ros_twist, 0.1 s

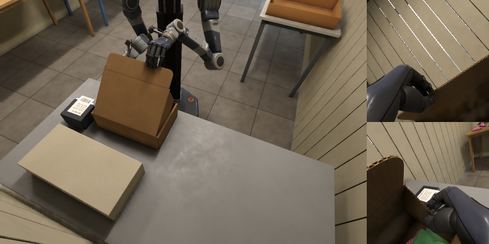R 451 -263 940, 86 -4 -50, -5 -100 1, 0, tips 17 51 121, 20 65 125, 4 64 125, -12 60 121, -27 62 109. L 484 -60 1081, 71 -29 -64, -59 25 -77, 0, tips 15 -40 125, 21 -53 125, 4 -53 125, -13 -53 122, -27 -51 109. Base. Camera 1189 62 1642, -59 3 -81, 0 100 4

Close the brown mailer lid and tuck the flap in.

right_twist: {linear: {x: 0.000, y: 0.000, z: 0.000}, angular: {x: 0.00, y: 0.00, z: 0.00}}
right_gripper: {position: 0.000}
right_thumb: {thumb_x: 0.000, thumb_y: -0.090, thumb_z: 0.050}
right_index: {index_x: -0.002, index_y: 0.069, index_z: 0.020}
right_middle: {middle_x: -0.001, middle_y: 0.028, middle_z: 0.000}
right_ring: {ring_x: 0.000, ring_y: 0.000, ring_z: 0.000}
right_little: {little_x: 0.000, little_y: 0.000, little_z: 0.000}
left_twist: {linear: {x: 0.000, y: 0.000, z: 0.000}, angular: {x: 0.00, y: 0.00, z: 0.00}}
left_gripper: {position: 0.000}
left_thumb: {thumb_x: 0.000, thumb_y: 0.000, thumb_z: 0.000}
left_index: {index_x: 0.000, index_y: 0.000, index_z: 0.000}
left_middle: {middle_x: 0.000, middle_y: 0.000, middle_z: 0.000}
left_ring: {ring_x: 0.000, ring_y: 0.000, ring_z: 0.000}
left_little: {little_x: 0.000, little_y: 0.000, little_z: 0.000}
cmd_vel: {linear: {x: 0.000, y: 0.000}, angular: {z: 0.00}}
